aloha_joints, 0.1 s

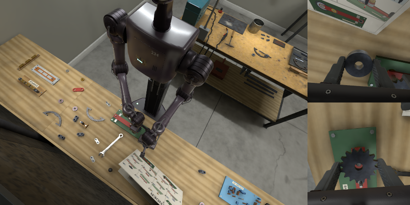R joints 5 -1 -47 82 -38 -86 -6, 317 77 892, 0 -1 -100, 100 1 0, 68. L joints -13 1 -3 104 -7 -90 18, 381 198 918, 0 0 -100, 13 -99 0, 49. Torso joints 942. Base. Camera 565 235 1967, -41 -14 -90, -54 83 11
[-0.235, 0.013, -0.058, 1.811, -0.122, -1.574, 0.313, 0.45, 0.096, -0.024, -0.824, 1.426, -0.655, -1.496, -0.102, 0.62, 0.942, 0.000, 0.000, 0.000]

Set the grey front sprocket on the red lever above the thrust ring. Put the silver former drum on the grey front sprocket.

[-0.236, 0.013, -0.058, 1.814, -0.122, -1.575, 0.313, 0.39, 0.116, -0.014, -0.854, 1.386, -0.636, -1.449, -0.096, 0.53, 0.942, 0.000, 0.000, 0.000]
